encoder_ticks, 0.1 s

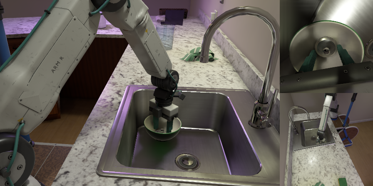R joints -55 40 103 0 37 7, 577 458 36, 0 -1 -100, 75 -67 0, 59. Camera 570 -387 610, -9 89 -44, 99 10 0
1422,2506,3225,2048,2466,2126,59

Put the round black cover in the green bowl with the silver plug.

1423,2471,3238,2048,2488,2141,59
